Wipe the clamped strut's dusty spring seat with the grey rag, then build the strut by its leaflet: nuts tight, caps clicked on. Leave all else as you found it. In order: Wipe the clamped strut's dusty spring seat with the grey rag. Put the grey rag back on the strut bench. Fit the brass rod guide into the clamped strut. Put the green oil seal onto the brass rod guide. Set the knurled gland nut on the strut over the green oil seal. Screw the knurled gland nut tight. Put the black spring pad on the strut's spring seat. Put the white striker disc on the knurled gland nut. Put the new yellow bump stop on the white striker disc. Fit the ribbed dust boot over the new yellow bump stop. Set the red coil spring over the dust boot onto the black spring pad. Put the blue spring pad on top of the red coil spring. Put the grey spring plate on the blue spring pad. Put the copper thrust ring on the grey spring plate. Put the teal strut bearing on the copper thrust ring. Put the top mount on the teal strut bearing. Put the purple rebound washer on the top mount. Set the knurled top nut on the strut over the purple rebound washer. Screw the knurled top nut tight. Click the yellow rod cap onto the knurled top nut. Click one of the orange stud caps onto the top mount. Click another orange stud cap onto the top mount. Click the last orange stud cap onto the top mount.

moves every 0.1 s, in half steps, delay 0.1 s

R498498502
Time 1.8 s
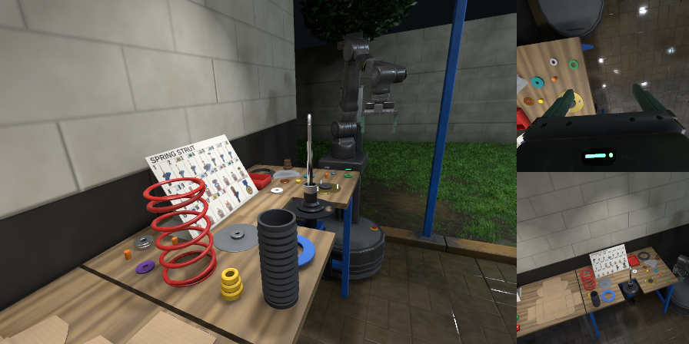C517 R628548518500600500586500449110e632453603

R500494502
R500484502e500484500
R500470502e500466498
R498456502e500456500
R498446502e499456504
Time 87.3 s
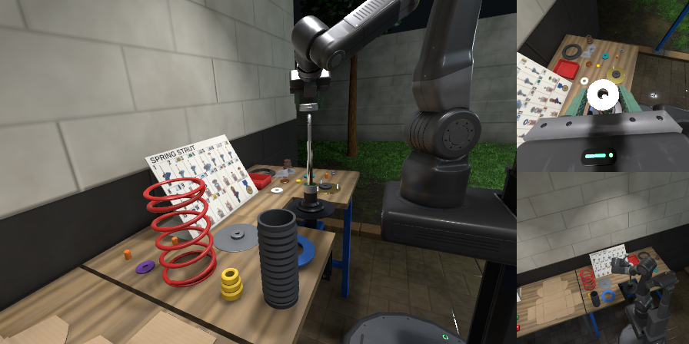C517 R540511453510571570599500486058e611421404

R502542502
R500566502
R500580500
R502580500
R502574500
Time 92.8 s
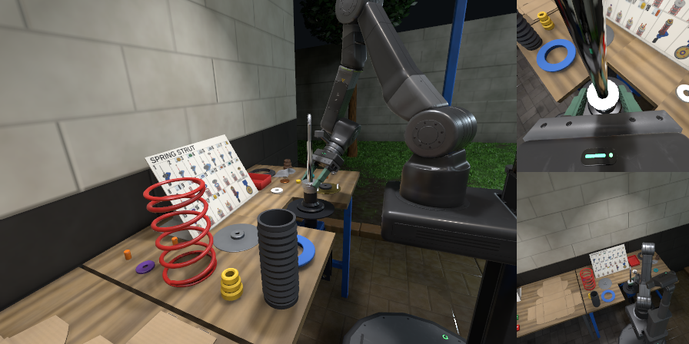C517 R539577451433570476466500594058e578441457

R496502501500564500500
R496502499500550500500
R496504499500534498516
R498504498500518498500
hold
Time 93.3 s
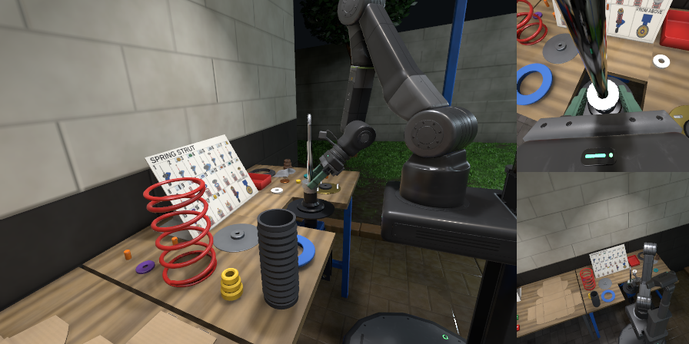C517 R538577452430571509513500599058e581442459

hold
hold
hold
R497498496500480502500
R497498494500458502500
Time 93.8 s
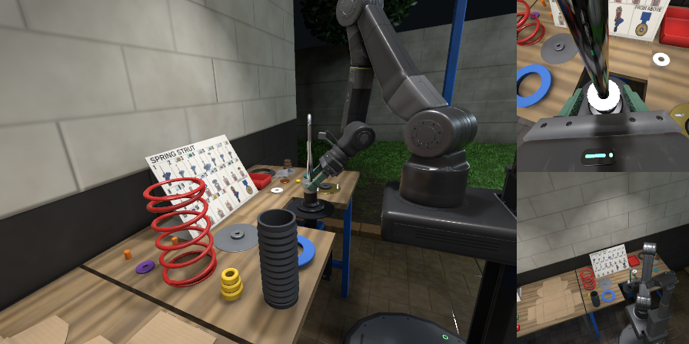C517 R538577451430571508512500599074e580442460

R501498496500440500500
R503500495500428498500
R503500495500422498500
R503500493500420500500
R505500493500420500500
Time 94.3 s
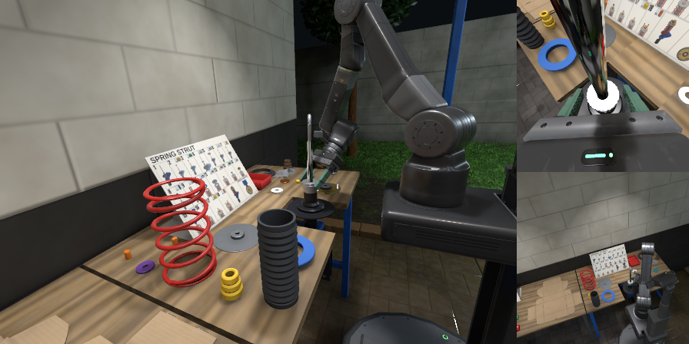C517 R538577451438570465451500587074e578442457

R505500493502420500500
R505500493502418500500
R505500495500418500500
R508500497500420498500
R508500497500420500500
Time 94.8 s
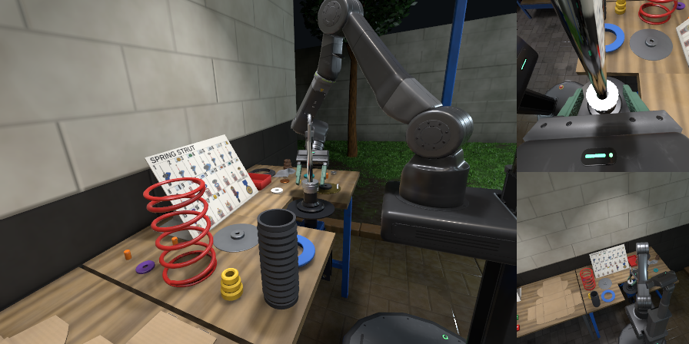C517 R539577450479570432404500529074e566447457

R506500497500420500500
R506500499500420500500
R506498499500420500500
R508500499500420500500
R506500501502420500500
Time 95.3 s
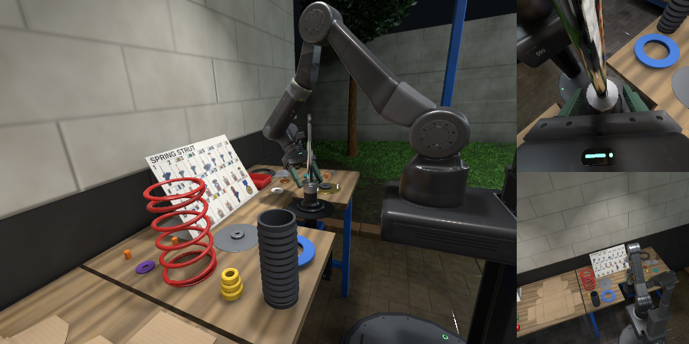C517 R541577450532570436411500455074e550454451

R504500501502420500500
R504498501500420500500
R505498503500420500500
R505500503500420500500
R503500504500420500500
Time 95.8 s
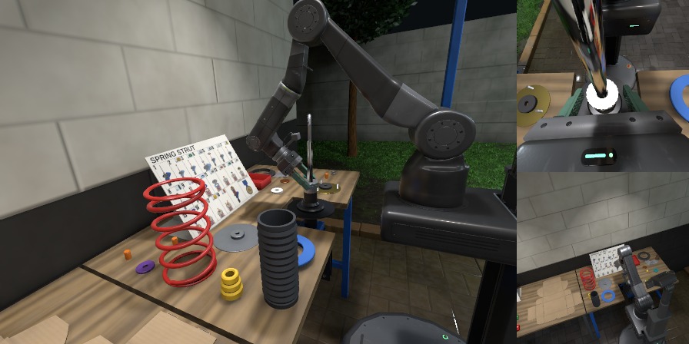C517 R542577451569570482474500403074e537456431

R501498506500420500500
R501498506500420502500
R501500504500420502500
R501500504500420500500
R499498504500420500500
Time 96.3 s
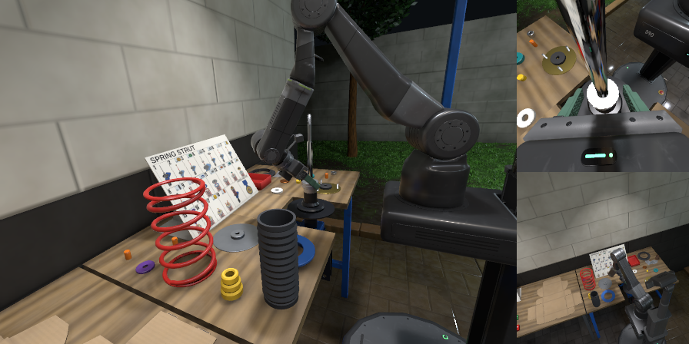C517 R542577452565571529541500409074e537453417

R499498504500420500500
R499498504500420502500
R497500505500422502500
R497498505500426502500
R496498503500430500500
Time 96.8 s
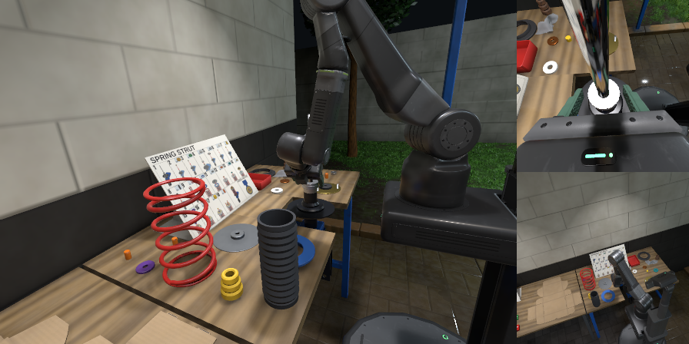C517 R540577453527570566592500461074e542447406

R498500500500436500500
R498500500500442500500
R496500503498446502500
R496498503498448502500
R496498503500456502500
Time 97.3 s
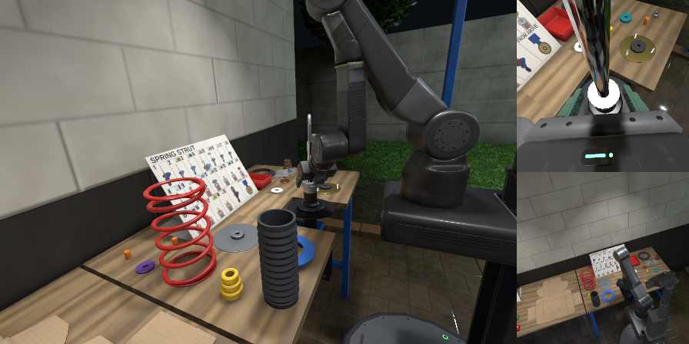C517 R540577453485571569598499522074e546445422

R496498503500466502460
R496500503500480502460
R498500500500492502460
R500498500500498500460
R498498498500500500490
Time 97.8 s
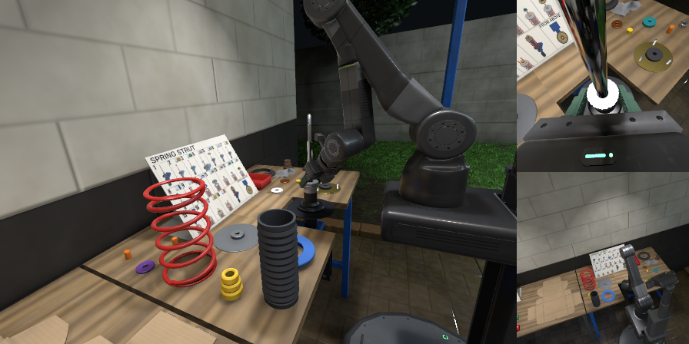C517 R540577453473571566593500538057e548446431

R498498500500500502490
R498498500500500502490
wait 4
R498498500500518500500
R498498502500538500500
R500498502502548502500
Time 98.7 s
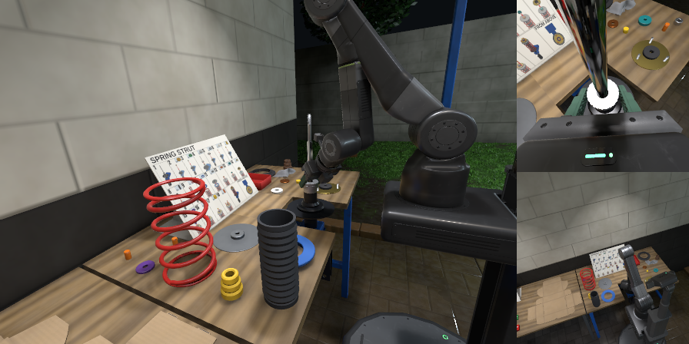C517 R540577453480571567596500529057e548446428

R500498502502550502500
R500498502500552502500
R500498502500554502500
R500498502500558502500
R502498500500562502500
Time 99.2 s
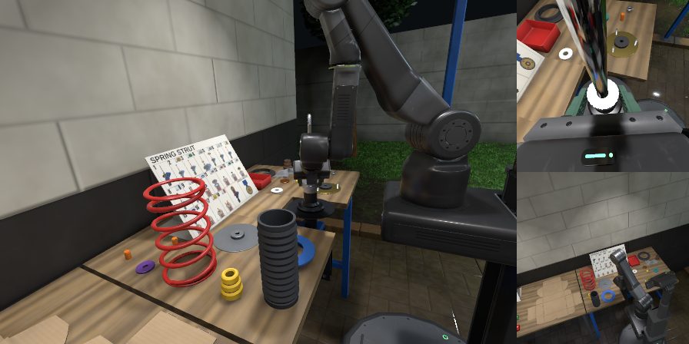C517 R541577453518571568597500475057e543446407

R502498500502566502500
R502498500502566500500
R504498499500566500500
R504498497500566502500
R504498497500568502500
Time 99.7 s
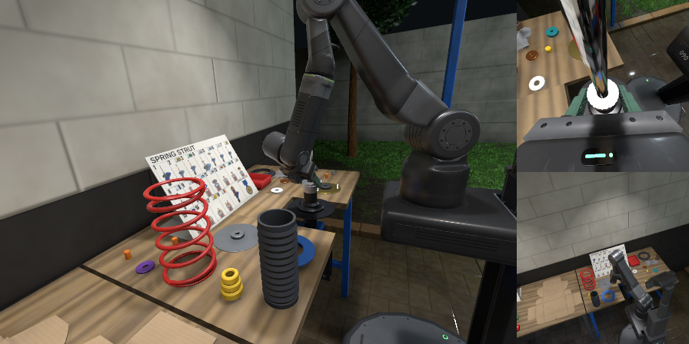C517 R541577453552571548568500427057e539449408

R504498497502568500500
R503498495502568500500
R503498495502568500500
R501498496502568502500
R501498496502568502500
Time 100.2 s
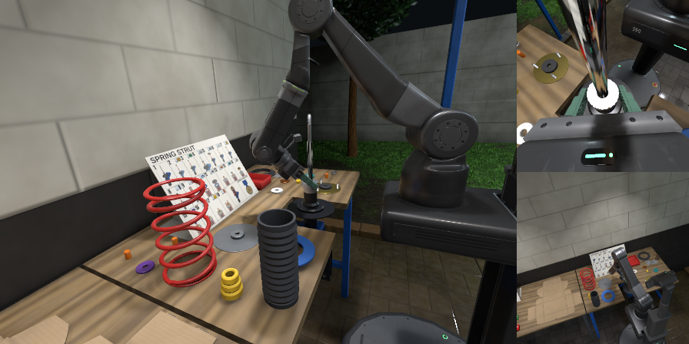C517 R542577452571570508512500401057e536454421

R501498494500568500500
R501498494500568500500
R501498494500568500500
R501498494500566500500
R499498494500566500500
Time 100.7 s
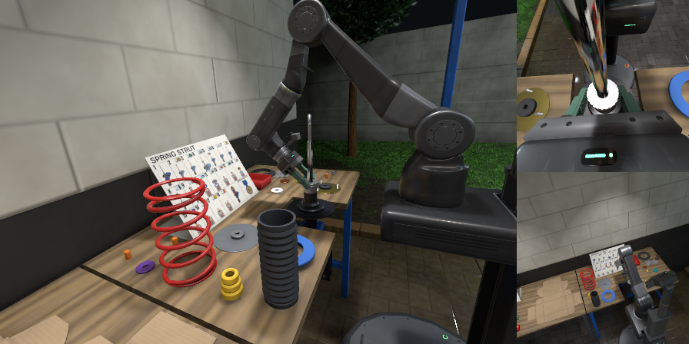C517 R541577451559570461445500417057e540456439

R499498494500568500500
R499498492500568500500
R497498494500566500500
R497498494500566500500
R497498494500568502500
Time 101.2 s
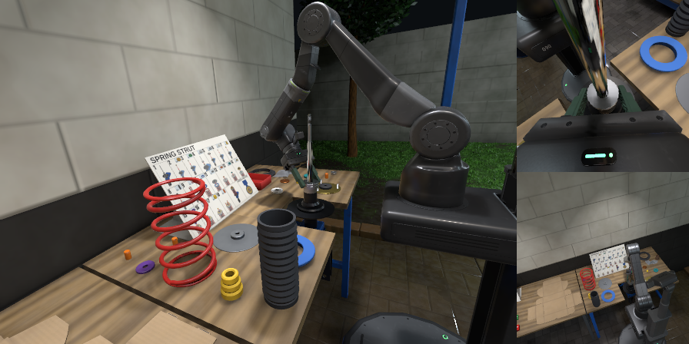C517 R541577450529570435409501460057e548454449

R497498494500568502500
R495498495500566502500
R495498495500566502500
R495498495500566502500
R495498497500566502500
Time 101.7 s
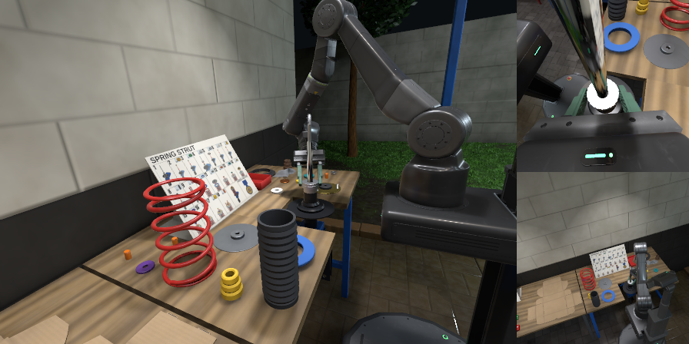C517 R540577450485571431403501522057e561449456

R495498497500566502500
R495498497500566502500
R495498497500566502500
R494498499500566502500
R494498499500566502500
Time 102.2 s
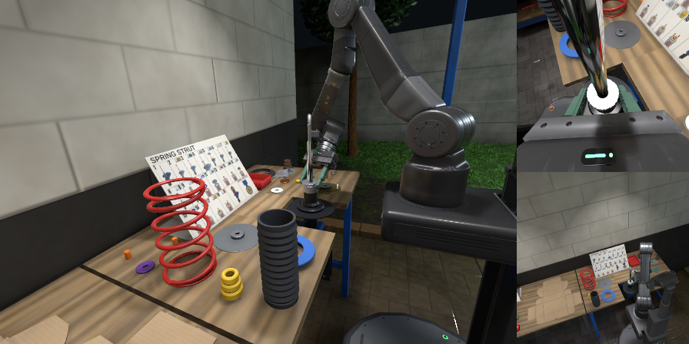C517 R539577451447571454435501576057e573444458

R494498499500566502500
R496498499500566502500
R494498499500564502500
R496498499500560502500
R496498499500548500500
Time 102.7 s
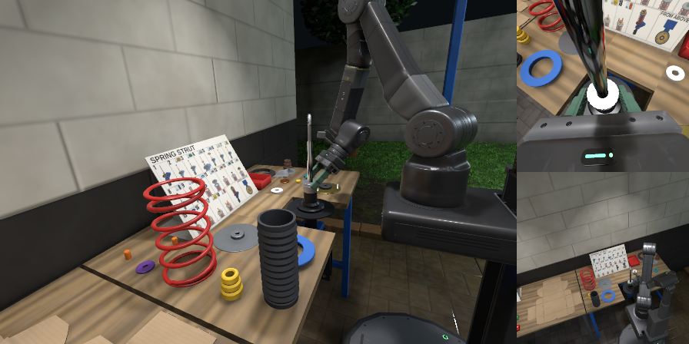C517 R539577452429571499498500600057e581441459

R496498499500532500517
R495498497500516500500
R495498497
hold
hold
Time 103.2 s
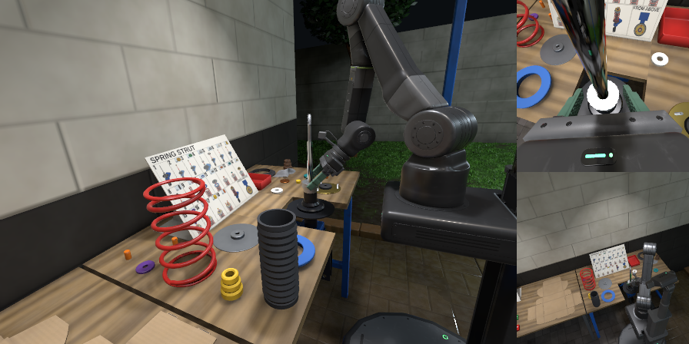C517 R538577452430571510514500599074e580442460

hold
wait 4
R502500498
hold
hold
hold
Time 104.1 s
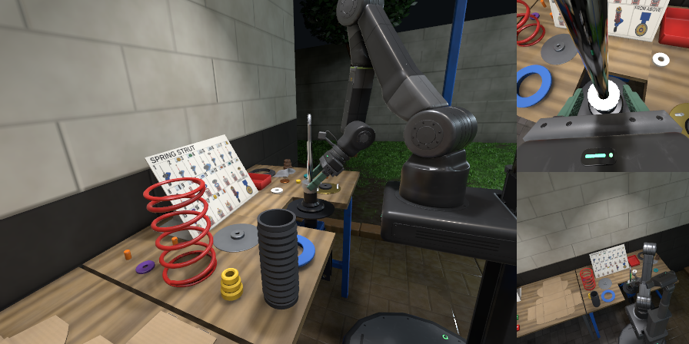C517 R538577452430571509514500599074e580442460

R499498496500480502500
R499498494500456502500
R501500496500440500500
R503500493502430498500
R503500493502422498500
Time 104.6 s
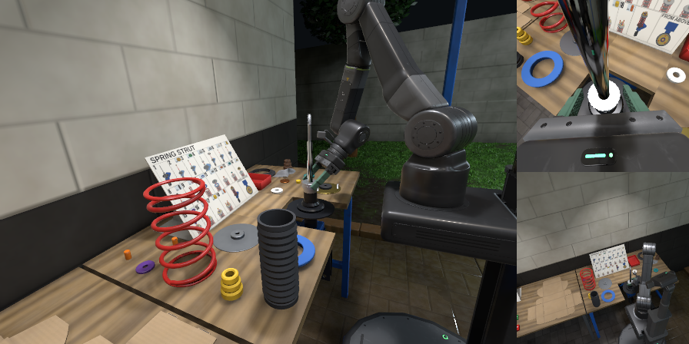C517 R538577451432570480472500596074e579441457

R503500493500418498500
R503502495500418498500
R505500495500420500500
R505500493500420500500
R505500495500420500500
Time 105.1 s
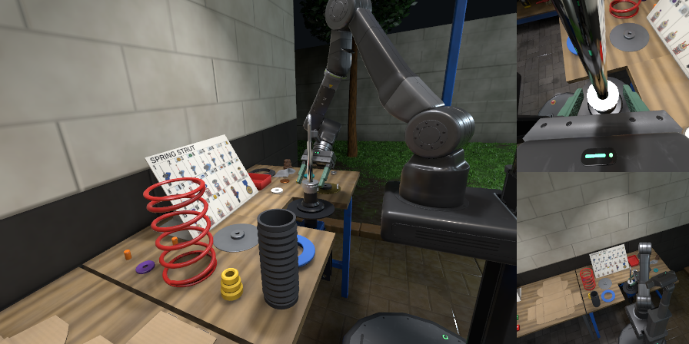C517 R539577450464570438414500550074e569446458

R505500495500420500500
R508500497500420500500
R508500497502420500500
R506500499502420500500
R506498499500420500500
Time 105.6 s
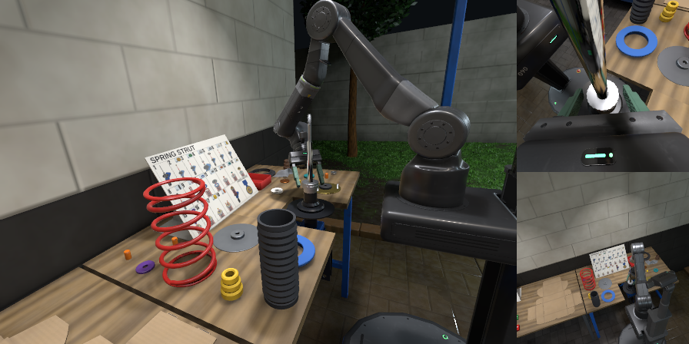C517 R540577449511571430401500484074e556451454

R506500499500420500500
R506500499500420500500
R506500501500420500500
R505498503500420500500
R505498503500420500500
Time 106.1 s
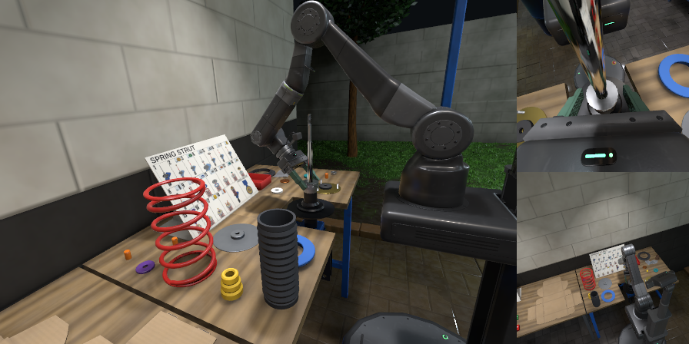C517 R542577450557570457440500420074e542456442

R503500504500420500500
R503500504500420500500
R503498504500420500500
R501498504502420502500
R501500506502420502500
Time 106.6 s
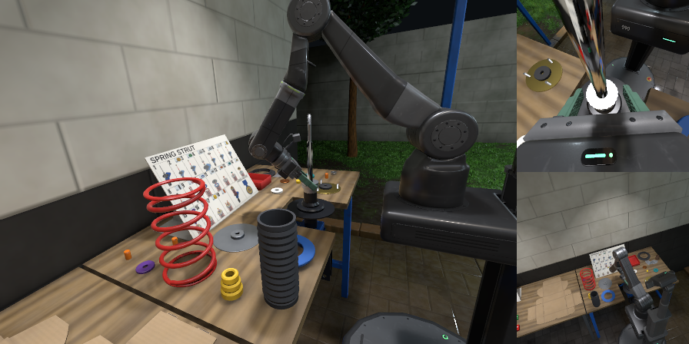C517 R542577451570570514519500402074e536454420

R501500504500420500500
R499498504500420500500
R499498504500420500500
R499498504500420500500
R497500505500420502500
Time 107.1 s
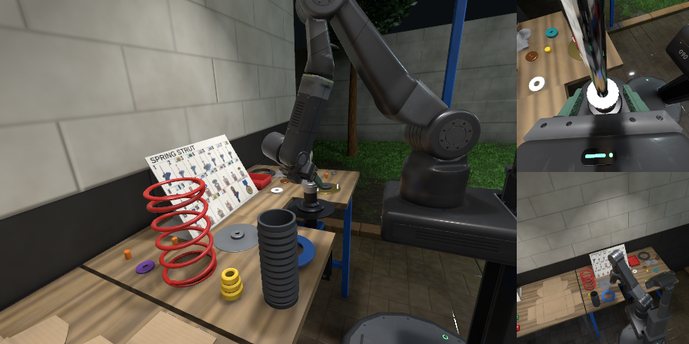C517 R541577453541570558582500442074e540449406

R497500505500424502500
R496500503500430500500
R496498501498438500500
R498498500498444500500
R498500502500446502500
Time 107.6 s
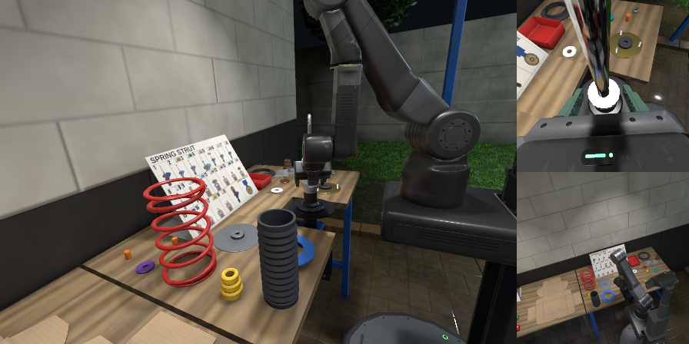C517 R540577453503571571600499497074e544446410

R496500503500448502500
R496500503498456502500
R496498503498466502460
R498498502500480502460
R498498502500492502460
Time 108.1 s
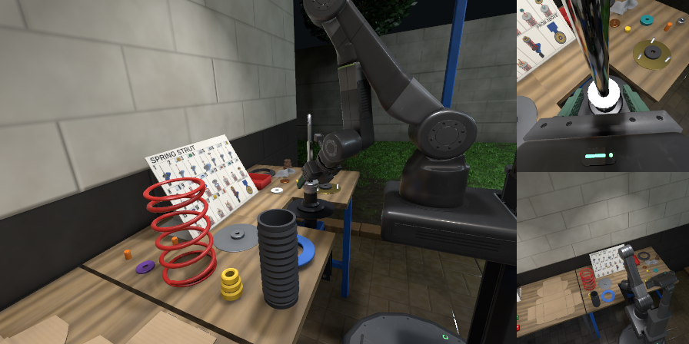C517 R540577453474571565593500537073e548446430

R498498502500498500460
R496498501500500500460
R496498501502500502490
R496498501502500502490
R496498501500500500490
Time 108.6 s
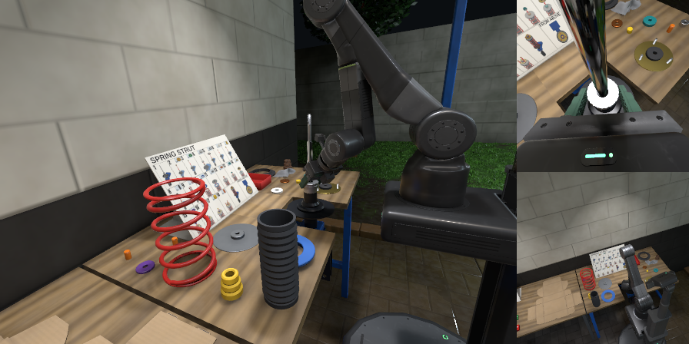C517 R540577453473571565593500538058e548447431

hold
hold
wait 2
R498498502502518502500
R498498502502538500500
R498498502502548500500
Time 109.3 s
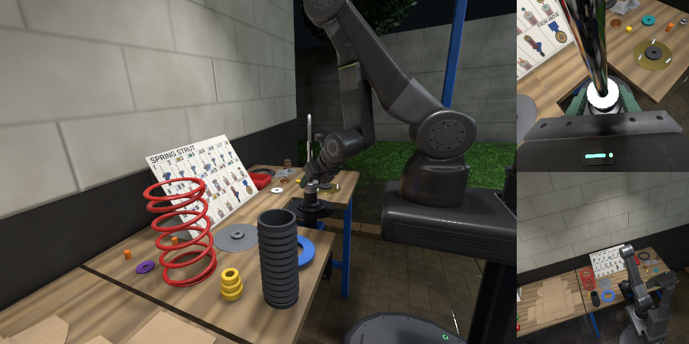C517 R540577453479571568596500529058e546446424

R498498502502550500500
R500498502502552500500
R500498502502554502500
R502498502502558502500
R502498502502562502500
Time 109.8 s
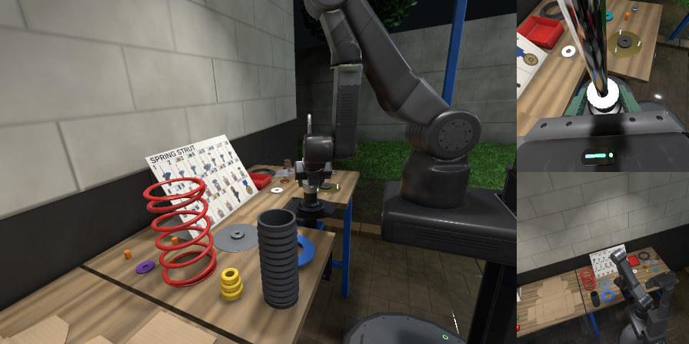C517 R541577453514571569598500481058e543446407

R504498501500566502500
R504498501500568500500
R504498499502568500500
R506498499502566500500
R506498499502566500500
